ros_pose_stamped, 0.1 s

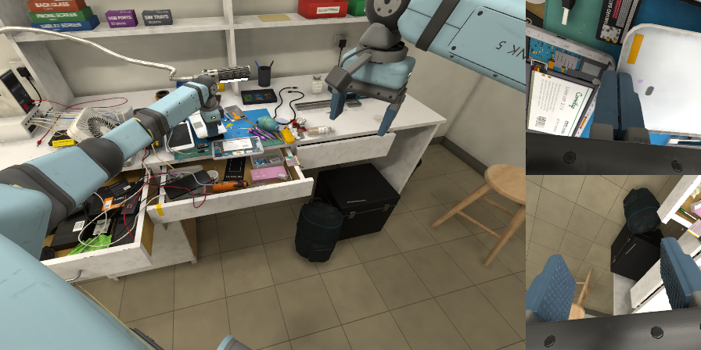R 555 92 333, 0 0 -100, 11 99 0, 77. L 696 602 50, -1 0 -100, 57 83 0, 0. Camera 139 43 552, 62 38 -69, 52 -86 0
right_pose: {position: {x: 0.5545, y: 0.0922, z: 0.3335}, orientation: {x: -0.056, y: -0.998, z: 0.000, w: 0.000}}
right_gripper: {position: 0.0772}
left_pose: {position: {x: 0.6958, y: 0.6016, z: 0.0499}, orientation: {x: -0.296, y: -0.955, z: 0.000, w: 0.003}}
left_gripper: {position: 0.0002}

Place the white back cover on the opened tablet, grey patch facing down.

right_pose: {position: {x: 0.5461, y: 0.1081, z: 0.3375}, orientation: {x: -0.134, y: -0.991, z: 0.000, w: 0.000}}
right_gripper: {position: 0.0372}
left_pose: {position: {x: 0.6639, y: 0.5670, z: 0.0769}, orientation: {x: -0.296, y: -0.955, z: -0.007, w: -0.003}}
left_gripper: {position: 0.0000}
